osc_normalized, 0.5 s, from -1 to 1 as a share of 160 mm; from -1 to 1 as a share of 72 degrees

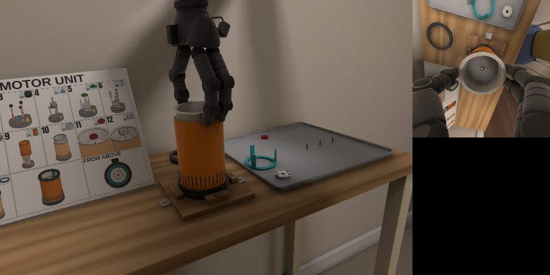R 550 -51 191, 5 -2 -100, -98 18 -5, 88, tips 0 -56 176, 15 54 177, -15 55 178. Base. Camera 163 308 307, 68 -66 -32, -71 -70 -7

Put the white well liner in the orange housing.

[0.000, 0.000, 0.000, 0.000, 0.000, 0.000, -0.48, 0.000, -0.082, -0.001, 0.000, 0.096, 0.001, 0.000, 0.088, -0.001, 0.000, 0.000, 0.000]
